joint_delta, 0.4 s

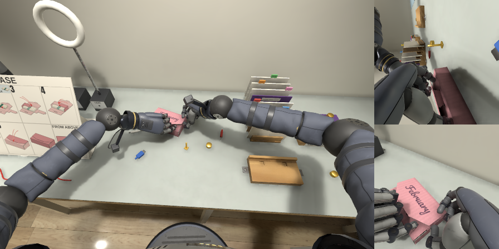R joints 60 31 -85 93 46 -42 75, 556 3 838, -14 48 -86, 99 13 -9, 14, tips 17 26 106, 17 67 107, 6 44 74, -10 40 66, -21 39 59. L joints 30 38 -46 98 84 -45 -106, 543 79 845, 68 -31 -66, 41 91 -1, 52, tips 12 -1 125, 14 -93 125, 6 -43 73, -10 -41 65, -22 -39 59. Torso joints 706. Base. Camera 122 -2 1409, 59 -2 -81, -3 -100 0

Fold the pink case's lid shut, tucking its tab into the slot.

R496500502513489491512501t500500500i500500500m500500500r500500500l500500500 L500498498494500499498501t504500500i501500500m500500499r500500500l500500500
